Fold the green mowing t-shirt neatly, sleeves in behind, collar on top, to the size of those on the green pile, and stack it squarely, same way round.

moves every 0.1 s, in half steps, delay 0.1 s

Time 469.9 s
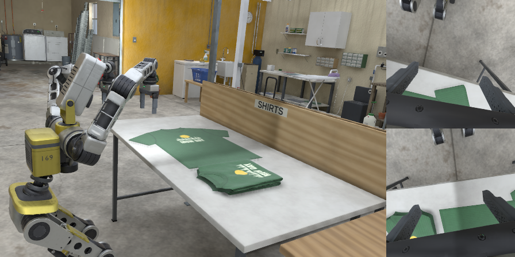C515 R454583645500600500442500581110e438546577 L392596698500600500441500581110e322558703

hold
E501510
E505535
E510569
E514600
E517619
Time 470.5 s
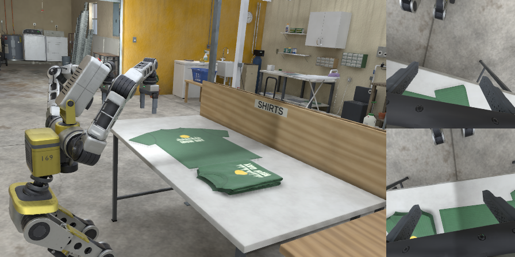C515 R454583645500600500442500581110e438546577 L392596698500600500441500581110e322558703

E517619
E514600
E509566
hold
hold
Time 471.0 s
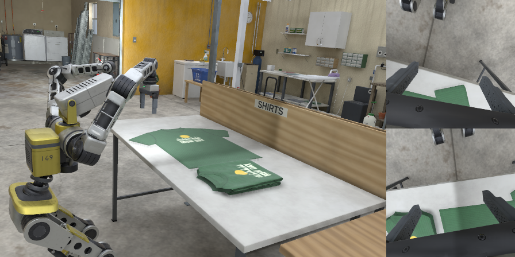C515 R454583645500600500442500581110e438546577 L392596698500600500441500581110e322558703

hold
hold
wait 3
E500486
E500459
E500427
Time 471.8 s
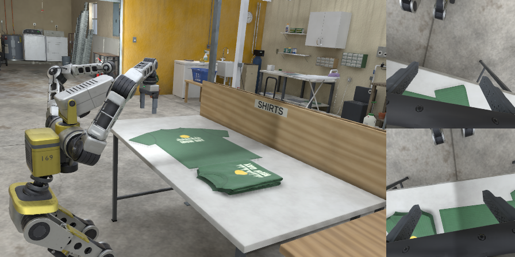C515 R454583645500600500442500581110e438546577 L392596698500600500441500581110e322558703

E500405
E500402
E500420
hold
hold
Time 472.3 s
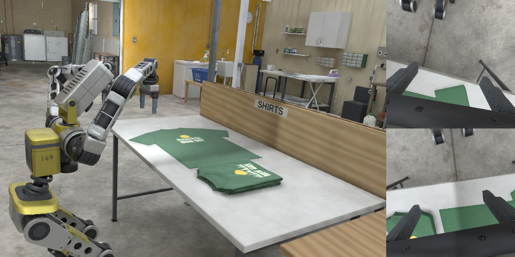C515 R454583645500600500442500581110e438546577 L392596698500600500441500581110e322558703

hold
hold
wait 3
R500498500 L500498500
R500488500e500488500 L500488500e500488500
R500474500e500474500 L500474500e500474500
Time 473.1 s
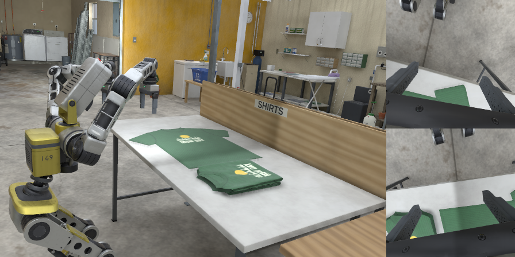C515 R454583645500600500442500581110e438546577 L392595698500600500441500581110e322558703

R500460500e500462500 L500460500e500462500
R500450500e499458502 L500450500e501456498
R500448500e498456503 L500448500e502454497
R500454500e499458502 L500454500e501456498
R500460500e500458500 L500460500e500458500
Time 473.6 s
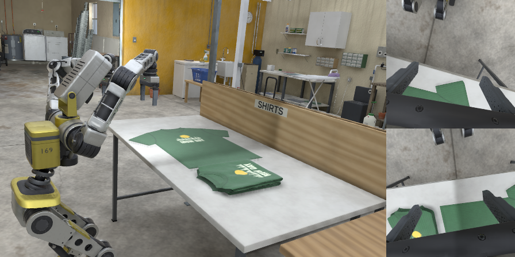C515 R454572645500600500442500581110e438536577 L392585698500600500441500581110e323548703

R500460500e501458498 L500460500e500458500
R500458500e501458498 L500458500e500458500
R500458500e500458500 L500458500e500458500
R500458500e500458500 L500458500e500458500
R500460500e500458500 L500460500e500458500
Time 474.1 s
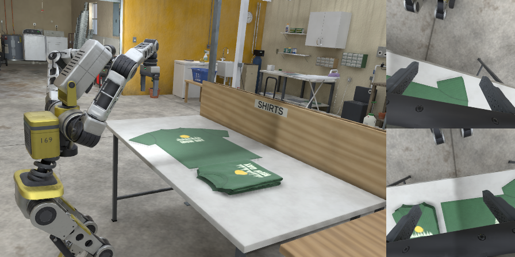C515 R454561645500600500442500581110e438525577 L392573698500600500441500581110e323537703

R500464500e501458498 L500464500e499460502
R500474500e502460497 L500474500e498464503
hold
hold
hold
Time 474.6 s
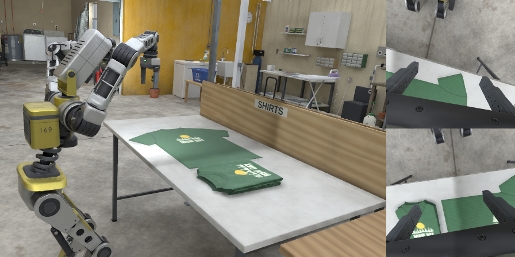C515 R454553645500600500442500581110e438515577 L392566698500600500441500581110e322527703

hold
R500498500
hold
B501500506
B502500516
B503500527
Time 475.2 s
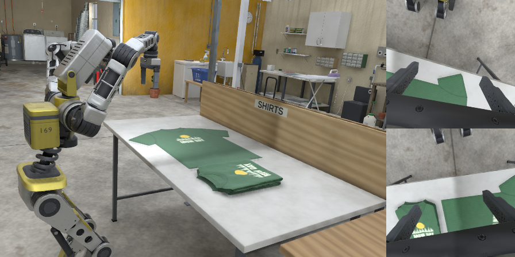C515 R454553645500600500441500581110e439516577 L392566698500600500441500581110e322528703

R499500502 L499500502 B504500538
B505500549
R499500502 B506500558
B507501565
B508501571
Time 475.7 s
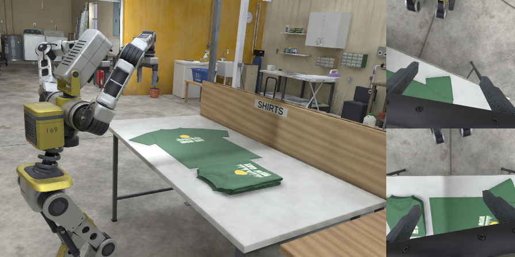C515 R448553660500600500430500571110e443516590 L379566703500600500429500571110e309528697

L497500500 B508501576
B508500579
R498498501 B509500581
B509501581
B509501578
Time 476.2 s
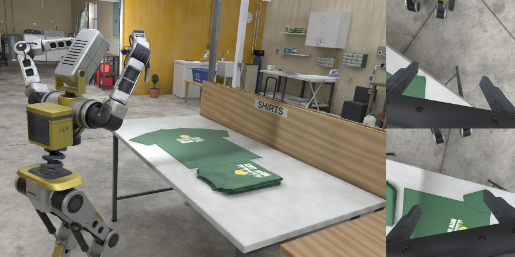C515 R431553685500600500413500549110e446516617 L353566707500600500413500548110e287528681

B508501574
R501500497 B507500569
B506500563
B506500555
B505500545
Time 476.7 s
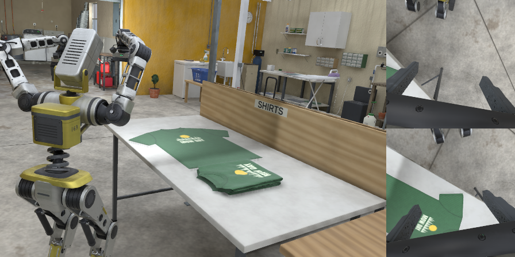C515 R410553703500600500403500524110e442516641 L328566703500600500403500524110e272528661

L502500502 B504500534
R502500500 B503500523
B501500512
R502500500 B505500504
B517500500
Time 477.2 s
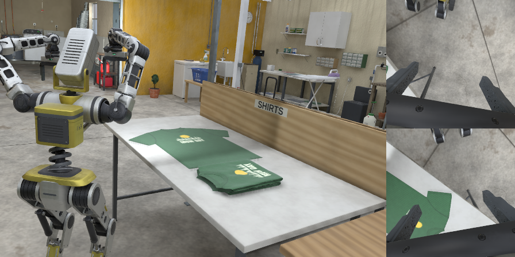C515 R399553709500600500401500512110e439516651 L318566700500600500401500512110e267528652

B533500500
L501502508 B547500500
B554500500
B555500500
B548500500
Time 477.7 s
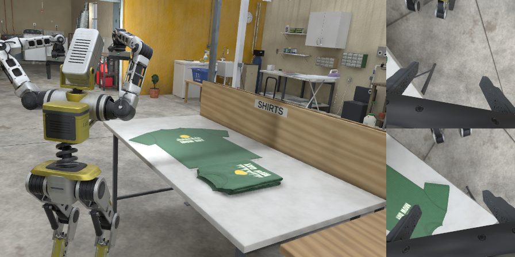C515 R402553727500600500401500512110e441516669 L321566718500600500401500512110e270528670

B536500500
B520500500
B506500498
B501500491
B502500481
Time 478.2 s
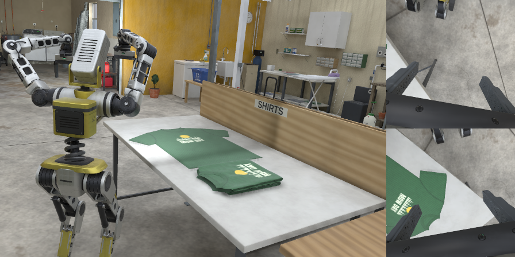C515 R404553744500600500401500513110e443516685 L323566735500600500401500512110e272528687

R502502502 B506500469
L503502504 B510500459
R504500499 B512500451
L502500502 B514500443
B515499435
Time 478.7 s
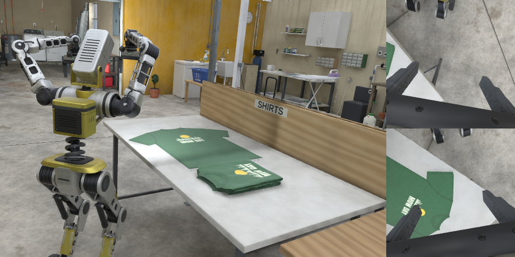C515 R416553742500600500403500525110e448516680 L334566743500600500403500524110e278528702

B516499429
B517499425
B518499421
B518498419
L503500501 B518498418
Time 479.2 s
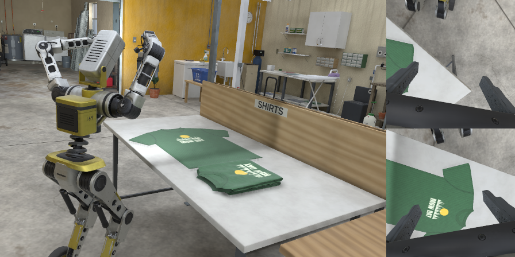C515 R442553736500600500413500549110e456516667 L363566758500600500413500549110e298527733

B518499419
B518499421
B517499425
B516499430
L499500499 B514499435
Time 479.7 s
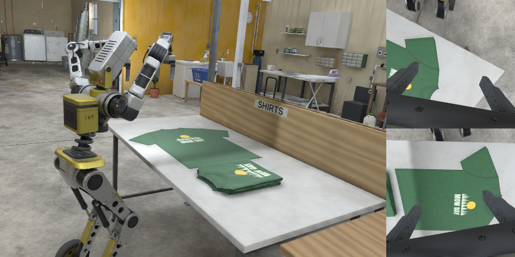C515 R467553721500600500431500572110e461516651 L399566765500600500431500572110e329527760

B513499443
B511499451
B509500460
B507500470
L497500501 B504500481
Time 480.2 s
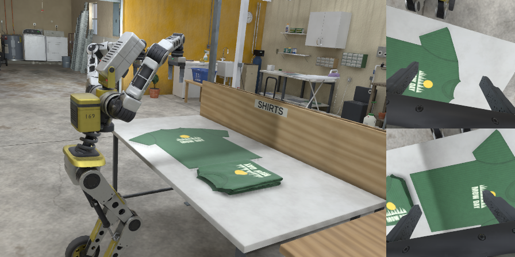C515 R482553707500600500447500585110e462516639 L424566764500600500447500585110e354527773

R499500502 L497500501 B502500491
hold
hold
R499500502
hold
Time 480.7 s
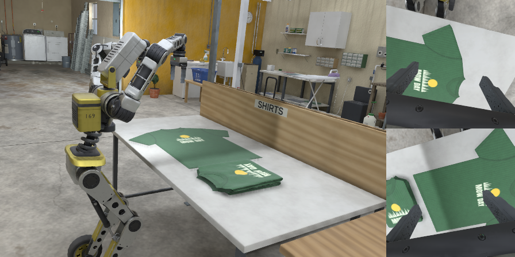C515 R484553704500600500450500587110e462516638 L428566763500600500450500586110e359528775

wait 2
L499500502
L499500506500496500500
L495498513499492497500
L490498522500486496500
L488498530499482495500e475508499
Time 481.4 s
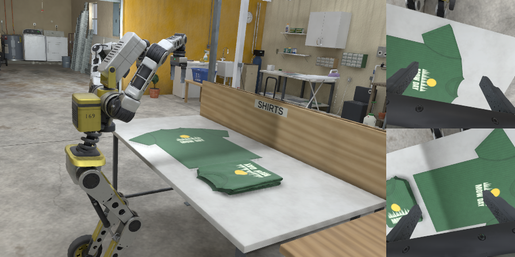C515 R484553704500600500450500587110e462516638 L428565765501600500447501585110e358528775

L485498538498476492500e470508499
L480496544498472492500e464514502
L474500550496468491500e461518503
L472504553494466490500e459524504
L469506558494462490500e455530506
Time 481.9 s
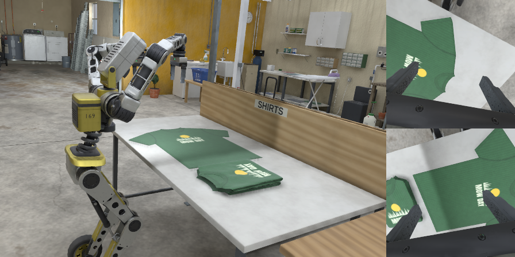C515 R484553704500600500450500587110e462516638 L423565775508600498430507571110e349532776

L465512561493460489500e455534506
L463518564490458490500e454540508
L461526563485458489500e456546509
L462534561484456488500e459552511
L465542556483456490500e463558513
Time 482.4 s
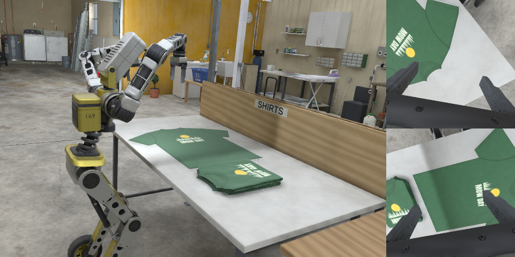C515 R484553704500600500450500587110e462516638 L413569791520598494410520539110e337542778

L470550552481458493500e470560515
L478558547478460494500e477564517
L488566541477462496500e485566519
L497572533476466498500e494568522
L507576525475470499500e501566522
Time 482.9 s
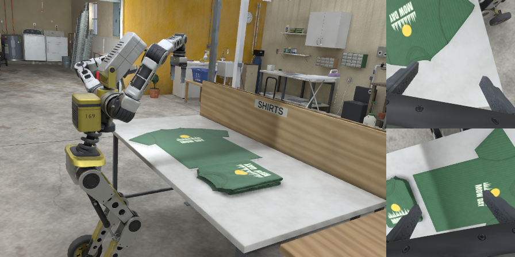C515 R484553704500600500450500587110e462516638 L406583804531594485405531498110e330559782

L518578517476474502500e510564522
L529578510478476506500e523562527
L541574501480480507500e531558530
L551568492482484508500e540550527
L554564487484488512500e547546527
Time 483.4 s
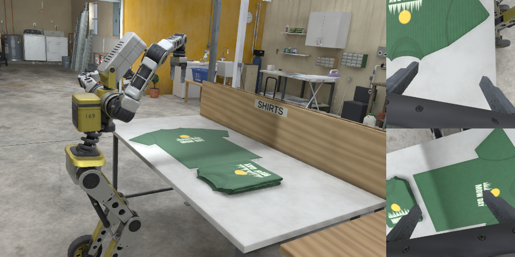C515 R484553704500600500450500587110e462516638 L412603808534590473408525469110e334576789

Re501498498 L558560483489490515500e552536525
Re500502500 L560552479494492515500e556522523
L564544477498492515500e560514523
L561538478502494517500e561504522
L553532480504494516500e556498516
